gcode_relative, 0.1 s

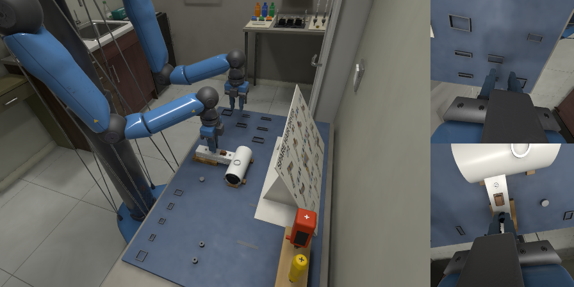R 400 30 926, 0 1 -100, -3 -100 -1, 12. L 423 276 953, 0 0 -100, -100 3 0, 30. Base. Camera 691 -586 1566, -31 67 -68, 93 35 -8

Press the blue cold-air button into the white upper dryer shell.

T1 G91 G1 X0.0 Y0.0 Z0.0 A0.0 B0.0 C0.0 S6.1
